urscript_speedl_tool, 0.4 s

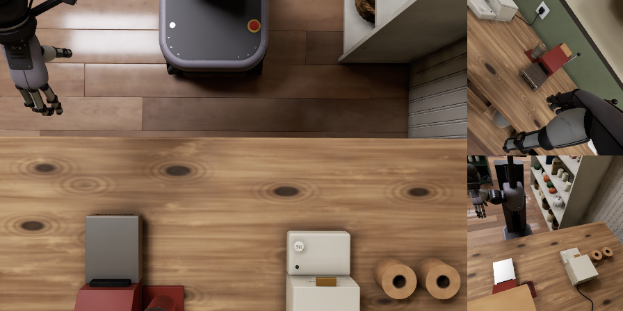R -286 720 118, 0 100 0, -1 0 -100, 81, tips 32 1 105, 18 95 102, 3 94 105, -11 92 102. Camera 939, 1 100 -2, 100 -1 0

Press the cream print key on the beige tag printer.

speedl(in_tool([0.000, 0.000, 0.000, 0.00, 0.00, 0.00]), a=5)
rq_move(178)
set_thumb([-0.014, 0.143, -0.088])
set_index([0.007, 0.036, -0.032])
set_middle([0.000, 0.054, -0.032])
set_ring([-0.007, 0.048, -0.032])
